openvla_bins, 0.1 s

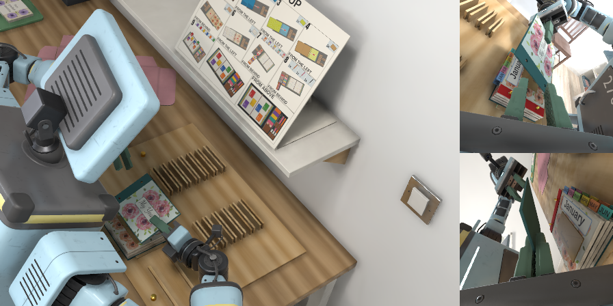R -182 170 1573, -69 -47 55, 23 57 79, 2. L -278 31 1667, 38 88 -29, -64 2 -77, 24. Base. Camera 1380, 10 -69 -72

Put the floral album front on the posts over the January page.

125 134 132 115 118 137 0 123 131 134 149 139 128 56 128 128 128
